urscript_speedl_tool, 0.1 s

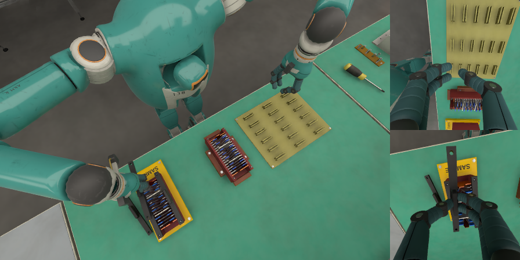R -196 559 26, 1 100 2, 91 -2 42, 3, tips 0 -10 144, 12 10 146, -12 10 146. L 289 527 362, 0 100 -1, 51 -1 -86, 11, tips 0 15 145, 12 -14 146, -12 -14 147. Base. Camera 713, -3 93 36, 100 3 0

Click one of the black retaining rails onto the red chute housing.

speedl(in_tool([0.002, 0.292, 0.009, -0.01, 0.00, -0.13]), a=5) # right
rq_move(255) # right
set_thumb([0.000, 0.000, 0.000]) # right
set_index([0.000, 0.000, 0.000]) # right
set_middle([0.000, 0.000, 0.000]) # right
speedl(in_tool([0.000, 0.000, 0.000, 0.00, 0.00, 0.00]), a=5) # left
rq_move(232) # left
set_thumb([0.000, 0.000, 0.000]) # left
set_index([0.000, 0.000, 0.000]) # left
set_middle([0.000, 0.000, 0.000]) # left
set_base([0.000, 0.000, 0.00])
